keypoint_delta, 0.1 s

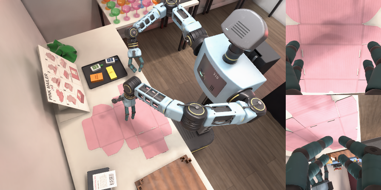R -20 895 691, 15 77 -62, 99 -12 10, 8, tips 19 -8 131, 19 16 131, -19 16 131, -19 -16 131. L -78 912 428, -19 98 -8, -38 0 93, 111, tips 19 64 131, 19 -63 131, -19 -63 131, -19 64 131. Base. Camera 1886, 2 87 49, 100 -2 0

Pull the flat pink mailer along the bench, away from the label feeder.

R500500501508499501493501499t500504500i500494500m500494500r500506500 L500500501498500504502500495t500500500i500500500m500500500r500500500 B478448561
